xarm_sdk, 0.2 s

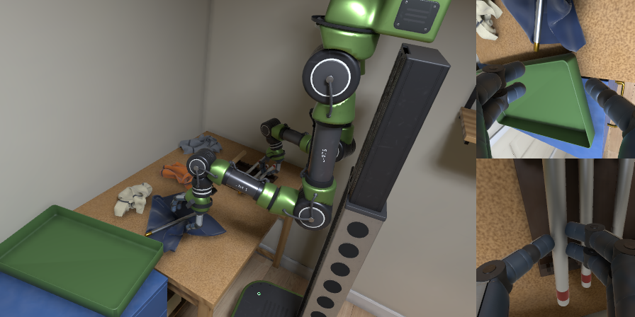R 281 -331 85, 19 -3 -98, 97 -17 19, 9, tips 0 -10 144, 12 17 146, -12 16 146. L 418 248 193, 48 -7 -88, -82 33 -47, 59, tips 0 39 145, 12 -38 147, -12 -38 147. Base. Camera 36 956 939, 25 -81 -52, -92 -37 13
right.set_servo_cartesian([281.0, -330.6, 85.2, 169.0, -0.3, 80.0])
right.set_gripper_position(63)
right.move_thumb(0.0, -9.6, 144.5)
right.move_index(11.5, 17.1, 146.2)
right.move_middle(-11.5, 16.5, 146.5)
left.set_servo_cartesian([418.3, 247.9, 193.4, -151.6, 5.9, -108.8])
left.set_gripper_position(400)
left.move_thumb(0.0, 38.8, 145.4)
left.move_index(11.5, -37.7, 146.7)
left.move_middle(-11.5, -37.6, 146.5)
base.move(0.0, 0.0, 0.0)

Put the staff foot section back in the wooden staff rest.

right.set_servo_cartesian([272.9, -361.7, 76.7, 171.1, -0.2, 81.0])
right.set_gripper_position(0)
right.move_thumb(0.0, 8.9, 134.9)
right.move_index(11.5, 1.4, 140.2)
right.move_middle(-11.5, -0.2, 140.4)
left.set_servo_cartesian([418.4, 247.9, 193.3, -151.7, 5.9, -108.8])
left.set_gripper_position(402)
left.move_index(11.5, -38.4, 146.7)
left.move_middle(-11.5, -37.7, 146.6)
base.move(0.2, 0.0, 0.0)
